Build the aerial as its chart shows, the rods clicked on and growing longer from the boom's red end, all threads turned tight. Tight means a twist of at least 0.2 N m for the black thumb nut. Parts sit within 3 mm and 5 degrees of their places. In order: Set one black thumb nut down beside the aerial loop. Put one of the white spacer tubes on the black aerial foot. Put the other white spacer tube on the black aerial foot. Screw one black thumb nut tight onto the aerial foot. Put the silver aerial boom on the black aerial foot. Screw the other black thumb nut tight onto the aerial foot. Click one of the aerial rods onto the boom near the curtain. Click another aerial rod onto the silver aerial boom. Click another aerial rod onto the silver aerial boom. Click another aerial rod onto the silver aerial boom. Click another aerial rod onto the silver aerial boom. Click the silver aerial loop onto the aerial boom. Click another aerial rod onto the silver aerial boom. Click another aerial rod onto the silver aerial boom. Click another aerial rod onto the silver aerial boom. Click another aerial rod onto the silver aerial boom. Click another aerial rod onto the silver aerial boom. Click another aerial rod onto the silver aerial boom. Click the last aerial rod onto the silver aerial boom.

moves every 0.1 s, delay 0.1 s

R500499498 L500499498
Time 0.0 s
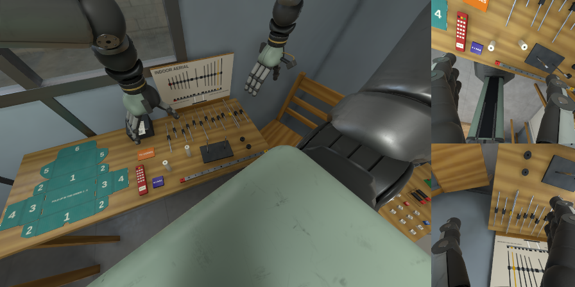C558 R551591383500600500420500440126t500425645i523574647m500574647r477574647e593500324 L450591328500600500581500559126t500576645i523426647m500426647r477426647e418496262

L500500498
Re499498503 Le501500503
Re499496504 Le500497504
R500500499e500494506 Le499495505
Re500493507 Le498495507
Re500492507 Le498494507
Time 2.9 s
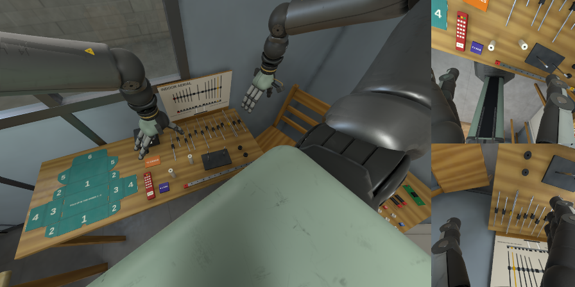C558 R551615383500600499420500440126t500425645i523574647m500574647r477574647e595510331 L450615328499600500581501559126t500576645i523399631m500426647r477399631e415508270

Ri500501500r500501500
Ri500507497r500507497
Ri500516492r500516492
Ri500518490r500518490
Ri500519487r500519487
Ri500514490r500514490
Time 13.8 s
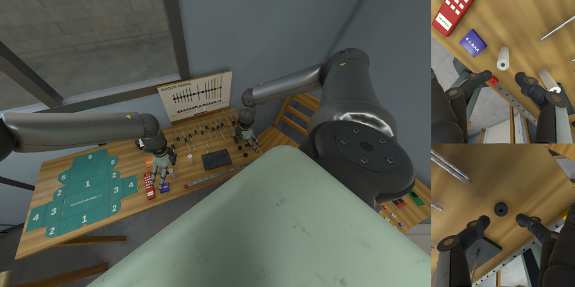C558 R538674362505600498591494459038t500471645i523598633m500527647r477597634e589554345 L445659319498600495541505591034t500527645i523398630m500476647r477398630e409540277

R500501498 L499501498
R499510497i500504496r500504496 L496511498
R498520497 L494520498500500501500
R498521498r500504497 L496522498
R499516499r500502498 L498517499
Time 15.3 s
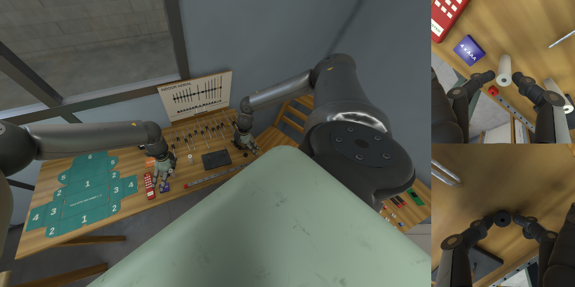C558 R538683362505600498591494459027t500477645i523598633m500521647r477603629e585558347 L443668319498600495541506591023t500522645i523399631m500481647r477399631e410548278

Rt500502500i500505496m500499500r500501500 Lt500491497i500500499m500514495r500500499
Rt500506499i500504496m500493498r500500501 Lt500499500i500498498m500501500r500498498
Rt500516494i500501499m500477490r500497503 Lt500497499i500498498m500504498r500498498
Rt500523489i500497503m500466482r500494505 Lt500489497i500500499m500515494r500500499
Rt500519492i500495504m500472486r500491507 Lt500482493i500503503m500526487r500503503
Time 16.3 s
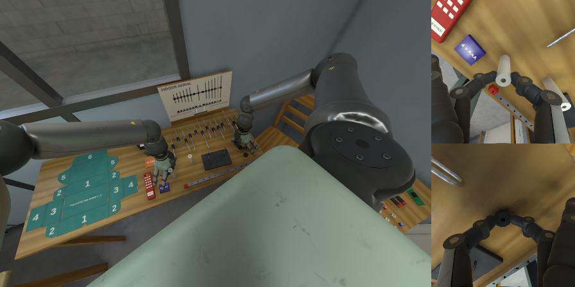C558 R538681362505600498591494459019t500481644i523590639m500518646r477590639e586557346 L443665319498600495541505591015t500518644i523411639m500485646r477411639e409545277

R500481498t500509497m500485494 L500459498i500506503m500517493r500506503
R499487498t500508497i500498501m500487495 L500452499t500490497i500506504m500516494r500506504
Rt500507498m500489496 L499451499t500491497i500506503m500515494r500506503
Rt500506498i500498501m500490496 L499458499m500514495e499470493
Ri500497502m500490497 L499469498t500492497m500513495
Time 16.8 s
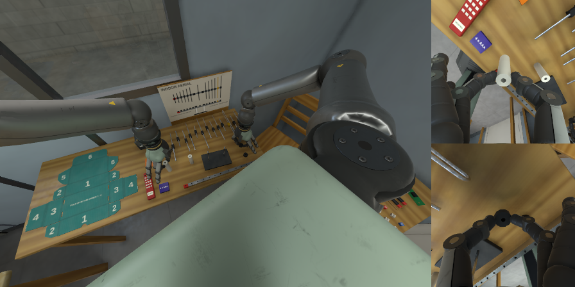C558 R538676362505600498591494459020t500481644i523587641m500518646r477589640e588555346 L443643319498600496541505591015t500518644i523418644m500485646r477418644e406532274

Rt500505498i500497502 L500483499i500503501m500512496r500503501
L500494498t500493497m500511496
Ri500499500m500490497 Lt500493498
Lt500494498m500510497
B500499499
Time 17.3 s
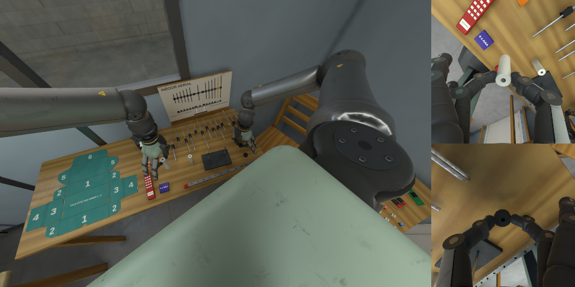C558 R538676362505600498591494459020t500480644i523584643m500518646r477589640e588555346 L443637319498600495540505591016t500518644i523422645m500485646r477422645e406526272

Ri500497501 Lt500494498m500509497 B504492490
Ri500496502 Lt500495498m500508497 B509480473
Lt500496499i500499500m500507498r500499500 B515467456
Ri500496502 Li500497499m500506498r500497499 B518457444
Lt500497499i500496498r500496498 B520453440
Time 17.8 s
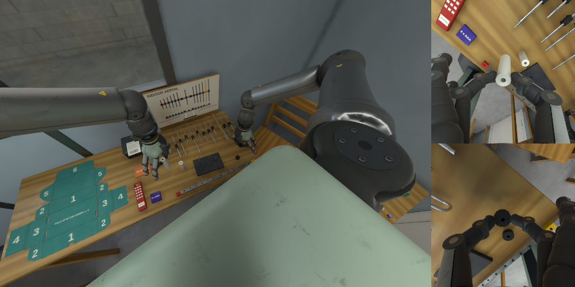C557 R539675363506600498591494459020t500480644i523580644m500518646r477589640e586556347 L444637320498600496540505591016t500519645i523421645m500485647r477421645e405526270

Li500495497m500505498r500495497 B519455442
Lt500497499i500494497m500504498r500494497 B516464452
Lt500498499i500494496m500503499r500494496 B510477468
Lt500497499i500495497m500505499r500495497 B504491486
Lt500494498i500499499m500509497r500499499
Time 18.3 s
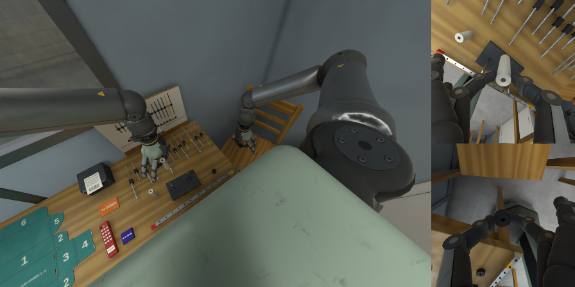C558 R537677360504600497591495459020t500480644i523578645m500518646r477589640e585555343 L442637317497600494541506591017t500519645i523413641m500484646r477413641e403525268

Lt500493498i500504502m500510496r500504502
Li500506503m500509497r500506503
L504500503500500500500t500495498i500505503m500507497r500505503
L504500503m500506498
Lt500496499i500499500r500499500
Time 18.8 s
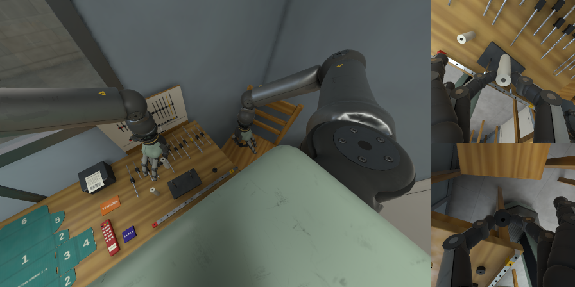C558 R538676362505600498591494459020t500480644i523578645m500518646r477589640e588555346 L443637319498600495540505591016t500519645i523417643m500485646r477417643e406526272

Li500497499r500497499
Lt500495499i500498499m500508498r500498499
Lm500507498
R498498498 L501498497t500496499
R490495496 L506492489t500497499i500498499m500505498r500498499
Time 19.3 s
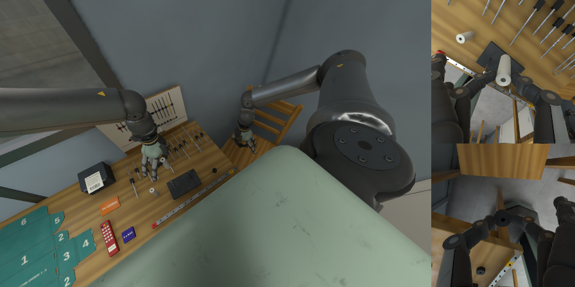C557 R538676362505600498591494459020t500480644i523578645m500518646r477589640e588555346 L443637319498600495540505591016t500519645i523416642m500484647r477416642e406526272

R478492492500500499500 L512486478i500496498m500504499r500496498
R464494487499500497500 L517488465500499500500t500498499i500494496m500503499r500494496
R454498483499499497500 L520494458i500494496r500494496
R450501482499499497500 L517500463t500499499i500494496m500502499r500494496
R451504482499500497500e444507515 L513505473i500494496r500494496
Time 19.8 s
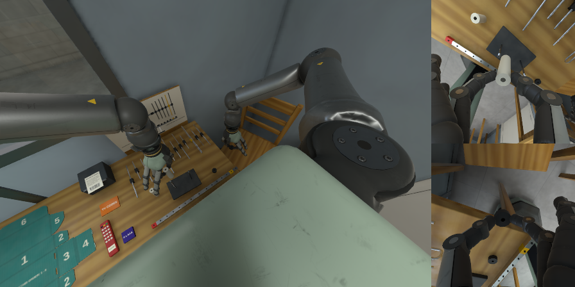C557 R521674356508600497591491460020t500480644i523578645m500518646r477589640e576557351 L451633304498600495540505592017t500519645i523409638m500484647r477409638e402523269

R452505483499500497500e444508511 L508505486t500499500i500495496r500495496
R455506484499499497500e447512506 Lt500496499i500497498m500506498r500497498
R464508487e458512502 Lt500493498i500503502m500511496r500503502
R475508490500500499500e470509500 L500499498i500507504r500507504
R487505494 Li500507504m500509497r500507504
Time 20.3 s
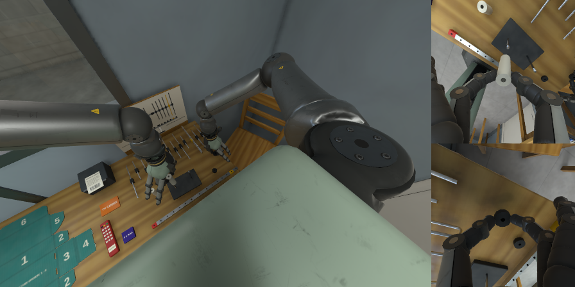C558 R499678349513599495591486461020t500480644i523578645m500518646r477589640e549562356 L454635299498600495540505592016t500519645i523406636m500485646r477406636e403524269

Lt500495499i500507504m500507498r500507504
Lt500496499i500504502m500505498r500504502
Lt500497499i500502502m500504499r500502502
Lt500498499i500498499m500503499r500498499
Li500495498r500495498
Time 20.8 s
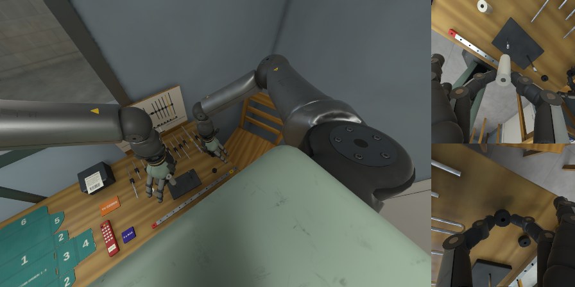C558 R497679348513599495591486461020t500480644i523578645m500518646r477589640e545563356 L454635299498600495540506592017t500519645i523413640m500484647r477413640e402524269

R500498500 Li500494496m500503499r500494496
Lt500498499i500494496m500502499r500494496
Li500495497m500503499r500495497
Li500497498m500504499r500497498
Lt500496499i500501501m500508498r500501501
Lt500494499i500503502m500509497r500503502
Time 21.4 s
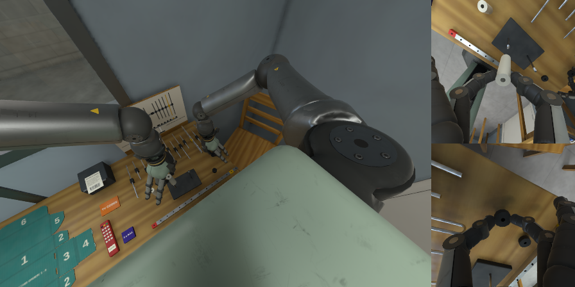C558 R497679348513599495591486461020t500480644i523578645m500518646r477589640e546563356 L454635299498600495540506592017t500519645i523404635m500484647r477404635e402524269

R500503499 L497499500i500505503r500505503
R500509500500500499500 L492500504499500500500t500496499i500504503m500506498r500504503
R500512500 L488502507498500500500t500497499i500504502m500505498r500504502
R500511500 L488504507i500502501m500504499r500502501
R500508499 L492504504499500500500t500498499i500499499m500503499r500499499
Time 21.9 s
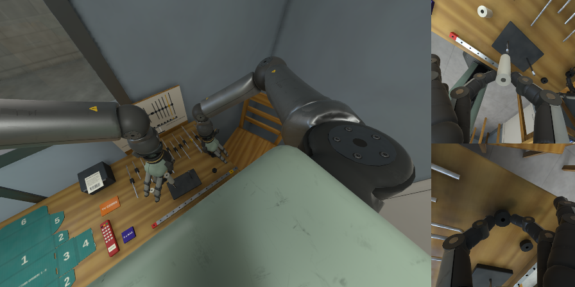C558 R497682349514599495591485461020t500480644i523578645m500518646r477589640e544565356 L451635301498600493540507591017t500519645i523410639m500485647r477410639e402524269

R500503499t500504499m500490496 L497504500i500496497r500496497
Rt500506499m500485494 L500503499i500495496m500502499r500495496
Rt500508498m500481492 L500503499t500499499i500495496r500495496
Rt500511497m500477490 L500504499i500495497r500495497
Rt500512496m500476489 L500505499t500499500i500496498r500496498
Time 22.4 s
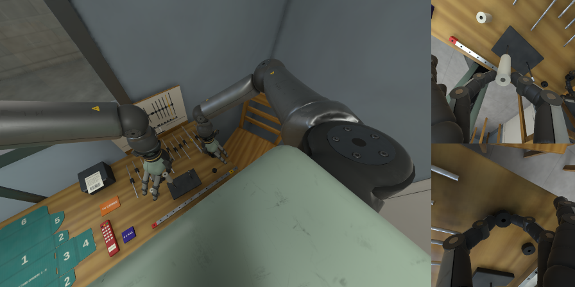C557 R496684349514599495591485461019t500481644i523578645m500518646r477589640e544566356 L449638302498600492540508591018t500519645i523406635m500484647r477406635e402526270

Rt500513496m500475489 L500505499t500496499i500499499m500506498r500499499
L500505499t500494498i500504503m500510496r500504503
Rm500476490 L500506499i500505504m500509497r500505504
L500506499i500507505m500507498r500507505
L499505499t500495499
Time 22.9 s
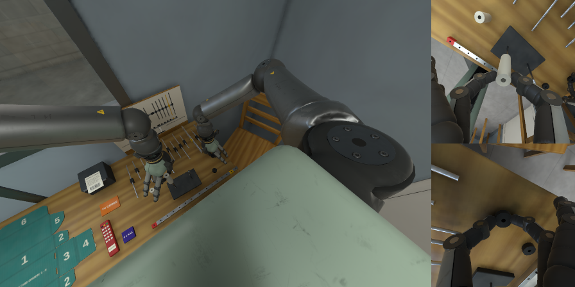C557 R497684349514599495591485461019t500481644i523578645m500518645r477589640e544566356 L449641302498600492540508591016t500519645i523405636m500485646r477405636e402528271

Li500503502m500508498r500503502
Rt500512496m500477490 Lt500495499i500504502m500509497r500504502
Li500504502m500508497r500504502
Lt500497499m500507498
L500499499m500505498
L500495499i500499499m500506498r500499499e500496499
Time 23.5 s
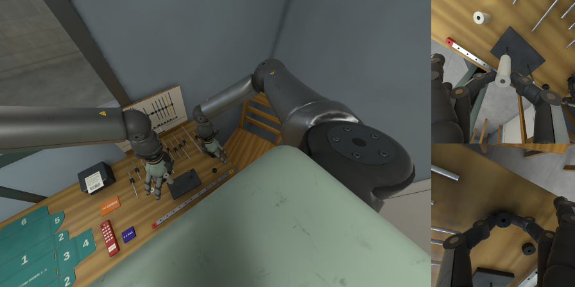C557 R496684349514599495591485461019t500481644i523578645m500518645r477589640e544566356 L449642303498600493540508591016t500518644i523414641m500484646r477414641e402529271

L500495499t500496499m500507498e501494499
Lt500495499i500501501m500510497r500501501
L501500500t500494498i500504502r500504502
L500502500i500505503m500509497r500505503
L500503499t500496499i500503501m500506498r500503501
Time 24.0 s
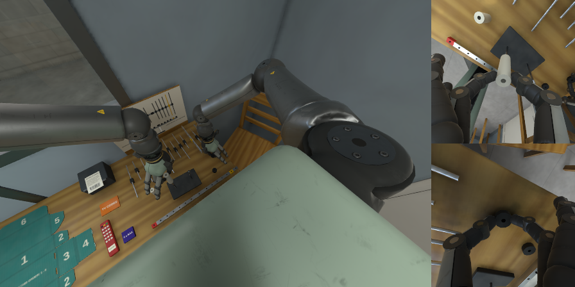C557 R497684349514599495591485461019t500481644i523578645m500518645r477589640e544566356 L449641303498600492540508591016t500519645i523415641m500485646r477415641e402527271

L500504499t500497499i500498499m500505498r500498499
L500503499i500494497m500504499r500494497
Lt500498499i500492496m500503499r500492496
Li500492495r500492495
Li500493496m500502499r500493496
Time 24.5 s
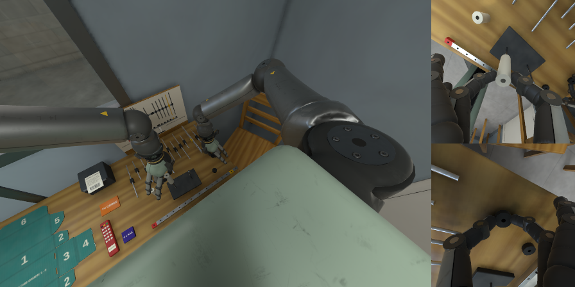C557 R497684349514599495591485461019t500481644i523578645m500518645r477589640e544566356 L449642303498600492540508591017t500519645i523412640m500484647r477412640e403528271

Li500494496r500494496
L500506499t500497499i500498498m500505498r500498498
L500516499t500495499i500498498m500508498r500498498
L500526498t500494498i500500499m500510496r500500499
L500533499t500493498i500501500m500511496r500501500
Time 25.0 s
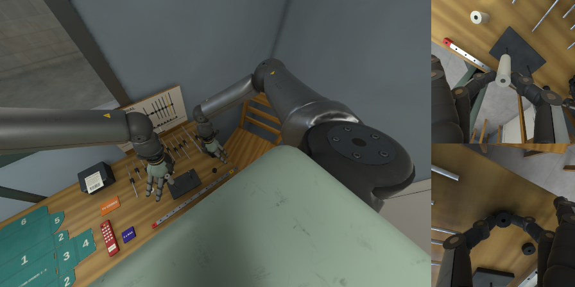C557 R497684349514599495591485461019t500481644i523578645m500518645r477589640e544566356 L449646303498600492540508591017t500519645i523408638m500484646r477408638e403531272

L501534499t500495498m500508497
L500531499t500496499m500506498
L500525498i500495497r500495497
L501519498m500506498
L500511499t500497499i500493495m500505498r500493495
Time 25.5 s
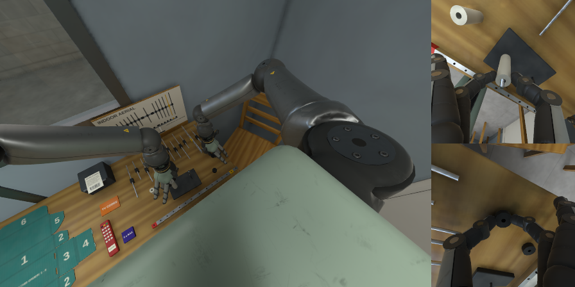C557 R497684349514599495591485461019t500481644i523578645m500518645r477589640e544566356 L449662303498600492540508591016t500519645i523413641m500485646r477413641e405543275

L500504499m500505499
Li500495496r500495496
hold
Lt500498499i500495496m500504498r500495496
Lm500503499
Li500494495r500494495
L501500500t500497499m500505498
Lt500495499i500497497m500508498r500497497
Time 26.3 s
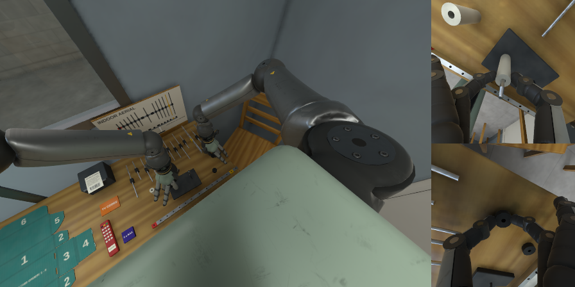C557 R497684349514599495591485461019t500481644i523578645m500518645r477589640e544566356 L449665303498600492540508591017t500519645i523407637m500484647r477407637e405545276

Li500499499m500509497r500499499
Lt500495499i500501500m500510497r500501500
Lt500496499m500508497
Rt500508498m500482493 Lt500498499m500505498
Rt500503499m500494498 Lt500499500i500497498m500502500r500497498
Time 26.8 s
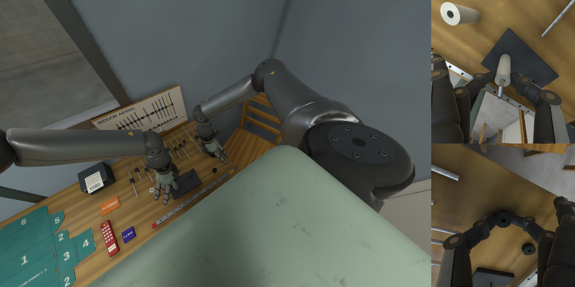C557 R497684349514599495591485461019t500481644i523578645m500518646r477589640e544566356 L449665303498600492540508591016t500518645i523412641m500484647r477412641e406546276

Rt500499500m500500501 Lt500501500m500500501
Rm500501500 L500500499m500499500
Rt500498500 Lt500501500
Rm500499499 Lt500502500m500499499
Rt500495501m500501499 Lt500504500m500497500
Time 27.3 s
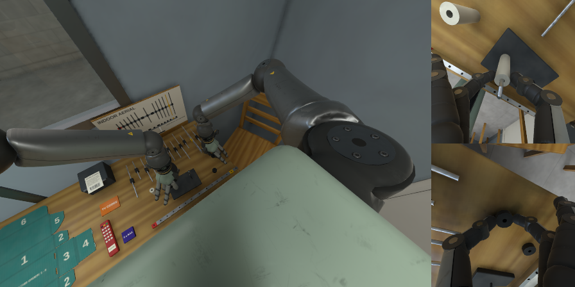C557 R497684349514599495591485461022t500481643i523578645m500522646r477589640e544566356 L449666303498600492540508591019t500519645i523410640m500482647r477410640e406546276

Rt500490502i500508496m500505500r500504497 Lt500507500i500495496m500493500r500495496
Rt500488502i500514492m500506500r500507495 Li500494496r500494496
Rt500486502i500518488r500507494 Li500495497r500489492
Rt500485503i500513491m500502501r500507494 Li500490492
Rt500485503i500511492 Lr500493494
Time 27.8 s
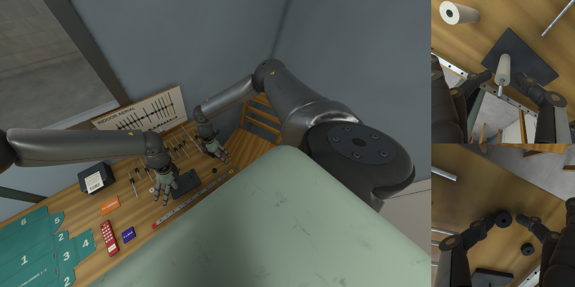C557 R497684349514599495591485461032t500477643i523593636m500527646r477595636e544566356 L449666303498600492540508591033t500526645i523407637m500475647r477404635e405546276

Rt500485503 Lt500501500i500493494r500495496
Rt500485504i500504496 Li500496496
Rt500484504i500502498
R499501499 L500499499
R499499499500499499500t500484503 L500496499
